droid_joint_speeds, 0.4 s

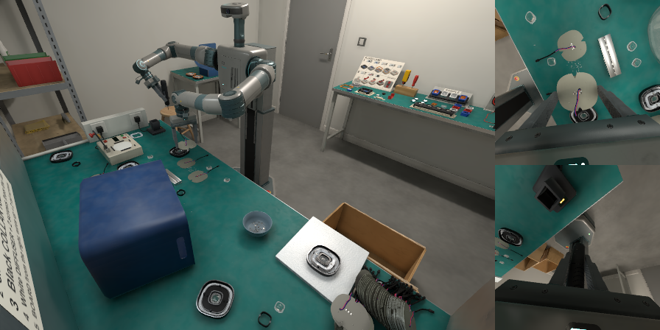R joints 103 88 -114 111 -61 92 69, 342 -462 214, -37 42 -83, -75 -66 0, 33. L joints 85 28 -97 114 82 -82 -16, 521 78 149, 0 -1 -100, 98 -21 1, 99. Torso joints 726. Base. Camera 1095 1153 825, -57 -59 -57, -72 69 2

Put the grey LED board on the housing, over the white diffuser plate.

[-0.02, 0.00, -0.01, -0.01, -0.01, -0.02, -0.02, 0.81, 0.00, 0.53, 0.04, -0.05, 0.04, 0.01, 0.08, 0.26, 0.010, 0.000, 0.000, 0.000]
